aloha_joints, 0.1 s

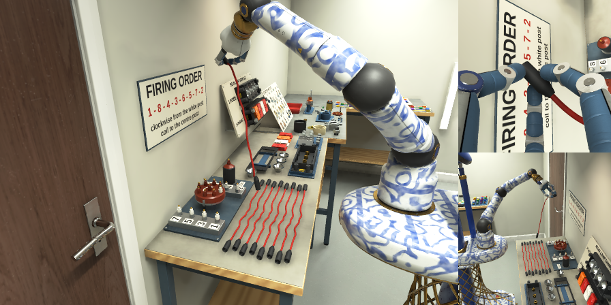R joints -62 57 -114 75 -140 -64 21, 617 -30 547, 55 -64 -53, -36 39 -85, 18, tips 0 -20 146, 14 8 147, -14 8 147. Torso joints 579. Base. Camera 271 894 623, 32 -87 -37, -94 -34 -3
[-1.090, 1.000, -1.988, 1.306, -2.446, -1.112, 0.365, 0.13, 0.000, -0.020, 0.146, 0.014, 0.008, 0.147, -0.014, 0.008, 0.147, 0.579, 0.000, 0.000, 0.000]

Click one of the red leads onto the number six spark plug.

[-1.094, 0.983, -1.981, 1.313, -2.438, -1.090, 0.337, 0.03, 0.000, -0.020, 0.146, 0.003, 0.005, 0.142, -0.001, 0.007, 0.142, 0.579, 0.000, 0.000, 0.000]
